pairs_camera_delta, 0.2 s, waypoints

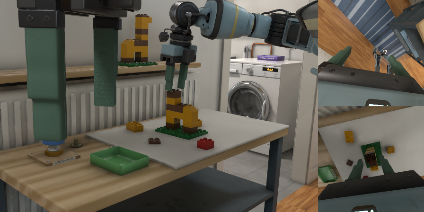R 48 -61 1099, -11 96 27, 66 -13 74, 48. L -63 -1 305, -3 98 20, 16 -19 97, 110. Base. Camera 1103, 3 -98 -20

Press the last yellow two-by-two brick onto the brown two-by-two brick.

R: position x=+16 y=-28 z=+6 rotation rx=-0.6 ry=+0.1 rz=-0.7 | L: position x=+0 y=+0 z=+0 | base forward=+0 left=+0 turn_left=+0.0
